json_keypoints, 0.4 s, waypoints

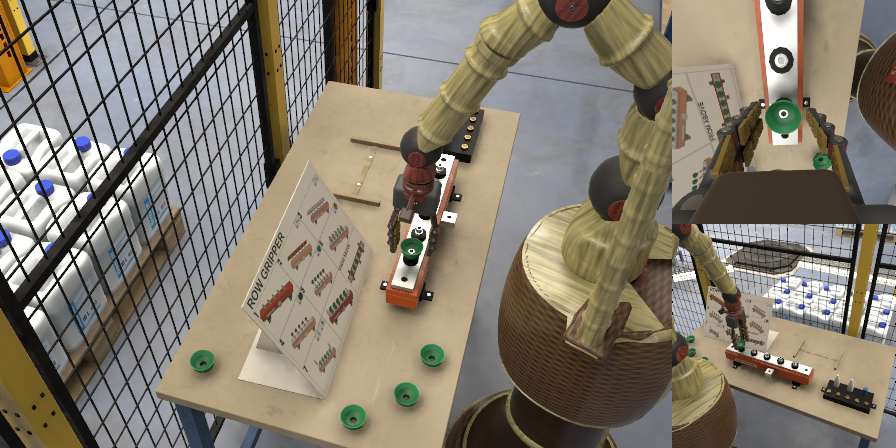R 393 127 964, 1 0 -100, -94 -34 -1, 65. Base. Camera -142 1054 2136, 44 -54 -72, -79 -61 -2
{"arm": {"points": [391.8, 127.1, 1083.9, 432.7, 141.7, 964.2, 352.8, 113.1, 963.5]}, "base": [0.0, 0.0, 0.000]}

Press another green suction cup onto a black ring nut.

{"arm": {"points": [388.9, 130.8, 1102.6, 429.8, 145.1, 982.9, 349.7, 116.6, 982.3]}, "base": [0.0, 0.1, 0.000]}
